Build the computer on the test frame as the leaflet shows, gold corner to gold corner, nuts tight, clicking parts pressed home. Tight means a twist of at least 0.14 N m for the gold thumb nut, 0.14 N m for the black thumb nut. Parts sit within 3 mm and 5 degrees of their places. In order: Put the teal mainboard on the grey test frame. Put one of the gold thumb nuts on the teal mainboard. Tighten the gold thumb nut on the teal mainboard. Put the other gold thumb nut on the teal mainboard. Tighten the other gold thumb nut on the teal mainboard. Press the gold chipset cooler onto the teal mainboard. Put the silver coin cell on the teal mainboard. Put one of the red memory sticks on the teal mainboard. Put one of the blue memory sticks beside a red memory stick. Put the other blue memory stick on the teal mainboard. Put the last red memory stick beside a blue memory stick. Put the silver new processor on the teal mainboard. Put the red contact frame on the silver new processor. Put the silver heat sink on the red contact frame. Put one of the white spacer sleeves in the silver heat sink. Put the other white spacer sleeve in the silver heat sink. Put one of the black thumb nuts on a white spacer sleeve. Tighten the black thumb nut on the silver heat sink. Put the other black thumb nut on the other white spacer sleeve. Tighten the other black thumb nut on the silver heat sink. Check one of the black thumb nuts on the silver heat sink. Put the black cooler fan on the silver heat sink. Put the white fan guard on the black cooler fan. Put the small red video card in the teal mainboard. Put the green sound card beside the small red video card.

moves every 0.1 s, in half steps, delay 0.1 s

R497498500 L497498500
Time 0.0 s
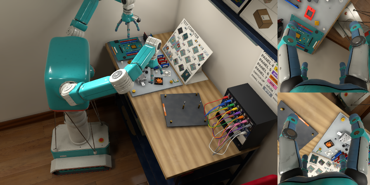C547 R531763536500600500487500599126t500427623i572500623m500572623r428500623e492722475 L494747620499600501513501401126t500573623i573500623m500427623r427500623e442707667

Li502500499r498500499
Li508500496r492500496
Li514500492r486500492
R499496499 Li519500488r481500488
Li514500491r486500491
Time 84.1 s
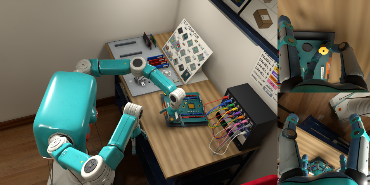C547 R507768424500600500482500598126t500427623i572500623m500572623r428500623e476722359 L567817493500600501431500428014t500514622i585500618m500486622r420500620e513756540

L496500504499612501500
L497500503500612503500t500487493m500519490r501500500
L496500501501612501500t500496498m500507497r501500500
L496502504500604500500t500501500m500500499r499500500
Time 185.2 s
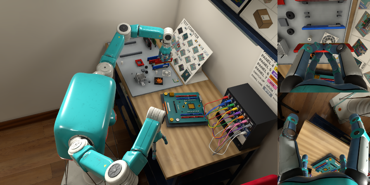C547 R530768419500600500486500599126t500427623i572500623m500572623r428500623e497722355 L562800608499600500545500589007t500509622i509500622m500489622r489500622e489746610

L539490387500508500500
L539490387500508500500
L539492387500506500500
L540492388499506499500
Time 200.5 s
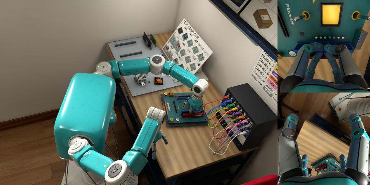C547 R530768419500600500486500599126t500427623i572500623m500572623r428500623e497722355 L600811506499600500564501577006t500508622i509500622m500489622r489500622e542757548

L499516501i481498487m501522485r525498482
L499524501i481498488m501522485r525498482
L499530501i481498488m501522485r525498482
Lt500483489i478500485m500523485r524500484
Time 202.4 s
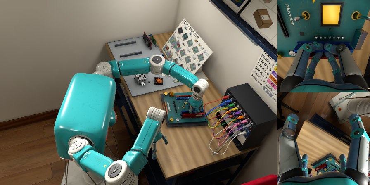C547 R530768419500600500486500599126t500427623i572500623m500572623r428500623e497722355 L600811506500600500564500577009t500510623i511500622m500488623r488500623e542757549

Lm500497500r497500500
hold
Lm500496500r496500500
hold
Lr495500501
Lm500495502r495500501
Lr495500501
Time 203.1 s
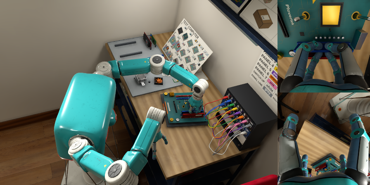C547 R530768419500600500486500599126t500427623i572500623m500572623r428500623e497722355 L600811507500600500564500577012t500513623i513500622m500487621r487500622e542757549

L499494499t500504500i503500500m500491502r491500501
L499474499t500506500i505500501m500489502r489500502
L497454500m500489502r489500502
L492440514t500503500i504500500m500497500r497500501
L485440535500498500500m500503500r503500500
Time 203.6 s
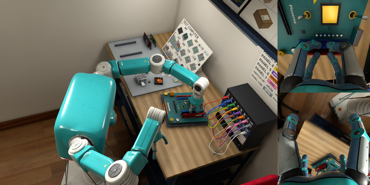C547 R530768419500600500486500599126t500427623i572500623m500572623r428500623e497722355 L600806506500600500564500577027t500518623i516500623m500477624r478500623e541755548

L475464568500496500500
L465488592500494500500
L460502606500494500500r502500500
L458506608500494500500i500500501
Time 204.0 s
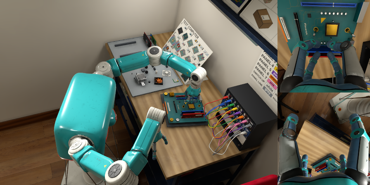C547 R530768419500600500486500599126t500427623i572500623m500572623r428500623e497722355 L595799520500600500561500579025t500519623i519500623m500480624r480500623e537750563

L460506606
L460508606499494501500
L460508606499494501500e441492577
L460506606501494501500e442494567
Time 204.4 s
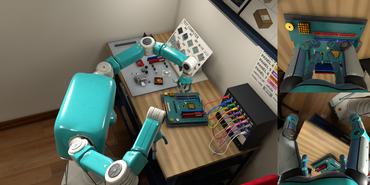C547 R530768419500600500486500599126t500427623i572500623m500572623r428500623e497722355 L586801544500600500558500582025t500519623i519500624m500480624r481500623e526750584

L460504606501494501500e440496561
L458508608501494501500
L460508609500494500500
L460506606500494500500
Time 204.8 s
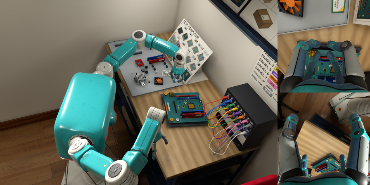C547 R530768419500600500486500599126t500427623i572500623m500572623r428500623e497722355 L577803567499600500554500584025t500519623i519500624m500480624r481500623e512748598

L460506606
L460506606501496501500
L458506608503494500500
L458508608501494499500
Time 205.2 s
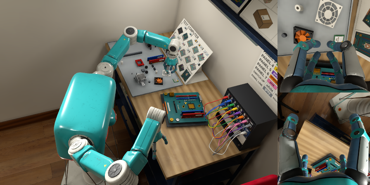C547 R530768419500600500486500599126t500427623i572500623m500572623r428500623e497722355 L568805591499600500551501586025t500519623i519500624m500480624r481500623e499748607

L458508608500494500500
L460506606500494500500
L460506606500494500500
L460506606501494501500
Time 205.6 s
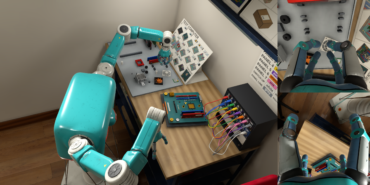C547 R530768419500600500486500599126t500427623i572500623m500572623r428500623e497722355 L559807615499600500547500588025t500519623i519500624m500480624r481500623e488748611

L461506602503494500500
L464508591501494499500
L474516567
L485522538
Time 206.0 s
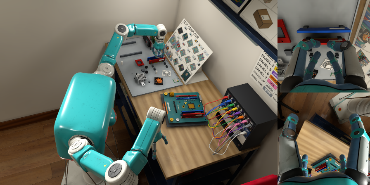C547 R530768419500600500486500599126t500427623i572500623m500572623r428500623e497722355 L551809637499600500543500590025t500519623i519500624m500480624r481500623e484748612

L494514517
hold
hold
L499510499
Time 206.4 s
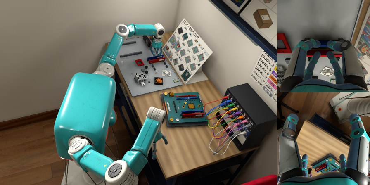C547 R530768419500600500486500599126t500427623i572500623m500572623r428500623e497722355 L549813642499600500542500591025t500519623i519500624m500480624r481500623e484749612

L499522499500498500500
L499524499
L500518500
L500508500
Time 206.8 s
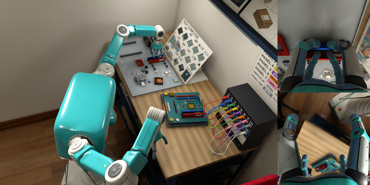C547 R530768419500600500486500599126t500427623i572500623m500572623r428500623e497722355 L549817642499600500542500591025t500519623i519500624m500480624r481500623e485750613

hold
hold
Lt500495500i494500500m500506500r505500500
hold
Lt500495500i494500500m500506500r506500500
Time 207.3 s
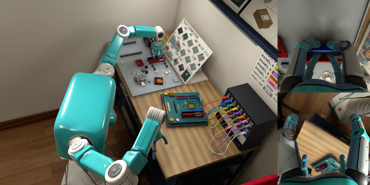C547 R530768419500600500486500599126t500427623i572500623m500572623r428500623e497722355 L549818642499600500542500591023t500518623i518500624m500481624r482500623e485751613

Lt500495500i493500499m500507499r506500499
Lt500495500i494500499m500506499r506500499
Lt500495500i498500499m500502499r501500499
Lt500494497i490500495m500510495r510500495
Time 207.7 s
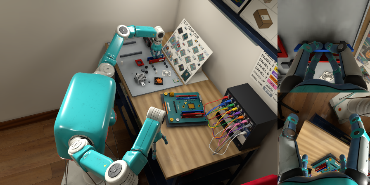C547 R530768419500600500486500599126t500427623i572500623m500572623r428500623e497722355 L549818642499600500542500591011t500512624i512500624m500487624r487500624e485751613

Lt500488492i480500488m500520488r519500488
Lt500484488i474500482m500527481r526500482
Lm500525482r524500483
Li477500483r524500484
